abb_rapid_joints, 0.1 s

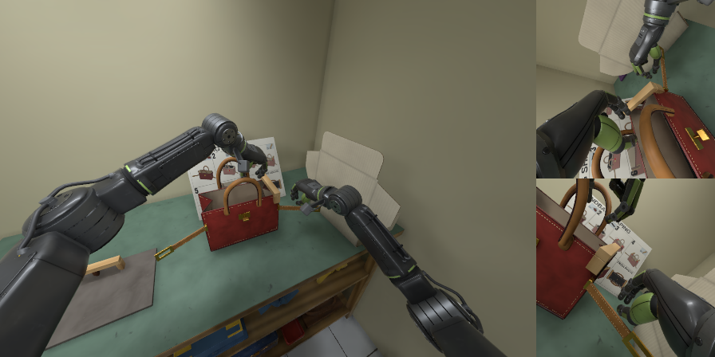R joints 41 31 -26 99 35 -57 12, 631 -174 952, 44 16 -88, 83 31 47, 6, tips 15 36 124, 24 57 125, 7 57 125, -10 40 66, -22 39 59. L joints 93 13 -73 66 74 -67 -19, 639 -11 1063, 35 16 -92, -42 91 0, 37, tips 15 -21 125, 23 -73 126, 6 -73 126, -10 -40 66, -22 -39 59. Torso joints 378. Base. Camera 114 -11 1370, 85 -9 -52, -11 -99 0
T_ROB_R: MoveAbsJ [40.7,31.1,-26.2,99.4,34.9,-56.8,12.0], vmax, fine, tool0;
T_ROB_R: g_MoveTo 6.3;
T_ROB_R: Set_thumb [15.2,36.0,124.1];
T_ROB_R: Set_index [23.7,57.3,125.1];
T_ROB_R: Set_middle [6.5,57.2,125.1];
T_ROB_R: Set_ring [-9.8,40.1,66.2];
T_ROB_R: Set_little [-21.6,39.2,59.3];
T_ROB_L: MoveAbsJ [93.5,12.7,-72.6,66.3,74.1,-66.7,-19.0], vmax, fine, tool0;
T_ROB_L: g_MoveTo 36.9;
T_ROB_L: Set_thumb [14.8,-20.8,124.7];
T_ROB_L: Set_index [23.4,-72.8,125.8];
T_ROB_L: Set_middle [6.0,-72.6,125.6];
T_ROB_L: Set_ring [-9.9,-40.0,65.9];
T_ROB_L: Set_little [-21.7,-39.0,59.5];
Set_torso [378.4];
Set_base [0.0,0.0,0.0];

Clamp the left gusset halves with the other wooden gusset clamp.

T_ROB_R: MoveAbsJ [40.6,31.2,-26.1,99.4,34.9,-56.7,12.0], vmax, fine, tool0;
T_ROB_R: g_MoveTo 6.6;
T_ROB_R: Set_thumb [15.1,36.1,124.1];
T_ROB_R: Set_index [23.2,56.8,125.5];
T_ROB_R: Set_middle [6.0,56.6,124.9];
T_ROB_R: Set_ring [-9.9,40.1,66.5];
T_ROB_R: Set_little [-21.2,39.3,59.2];
T_ROB_L: MoveAbsJ [92.4,21.7,-71.9,77.0,71.6,-69.0,-10.3], vmax, fine, tool0;
T_ROB_L: g_MoveTo 37.2;
T_ROB_L: Set_thumb [14.5,-20.5,124.7];
T_ROB_L: Set_index [23.4,-72.9,125.8];
T_ROB_L: Set_middle [6.0,-72.7,125.6];
T_ROB_L: Set_ring [-9.9,-40.2,65.7];
T_ROB_L: Set_little [-21.5,-39.0,59.5];
